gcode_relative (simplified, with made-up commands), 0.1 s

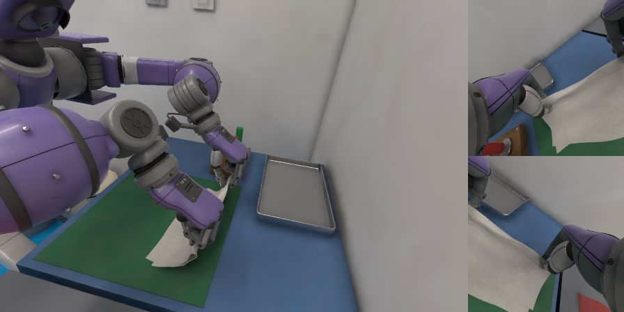R 560 -126 63, 0 0 -100, 100 -1 0, 0, tips 15 38 124, 16 53 125, 7 45 63, -10 43 56. L 562 55 63, 0 0 -100, -100 1 0, 0, tips 16 -39 123, 17 -53 124, 6 -45 63, -11 -43 55. Base. Camera 661 -401 397, -17 86 -48, 97 24 9

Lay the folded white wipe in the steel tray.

T1 G91 G1 X6.8 Y5.5 Z13.4 A0.0 B-0.4 C0.4 S0.0
T2 G91 G1 X6.3 Y5.0 Z13.1 A0.0 B-0.2 C0.4 S0.0
